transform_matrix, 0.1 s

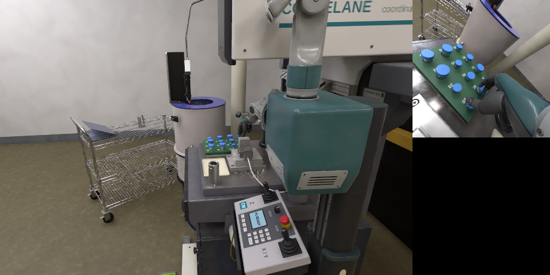R 37 -751 102, 0 0 -100, 29 -96 0, 37, tips 42 37 123, 25 92 126, 6 85 129, -10 39 76, -21 38 62. Base. Camera 293 559 610, -2 -93 -36, -100 3 -3
matrix: 0.956 0.295 -0.001 0.037 0.295 -0.956 0.001 -0.751 -0.001 -0.001 -1.000 0.102; gripper: 0.037; thumb: 0.042 0.037 0.123; index: 0.025 0.092 0.126; middle: 0.006 0.085 0.129; ring: -0.010 0.039 0.076; little: -0.021 0.038 0.062
base: 0.000 0.000 0.000

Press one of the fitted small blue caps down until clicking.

thumb: 0.062 0.096 0.080; index: 0.026 0.140 0.101; middle: 0.005 0.148 0.107; ring: -0.017 0.128 0.110; little: -0.038 0.097 0.100
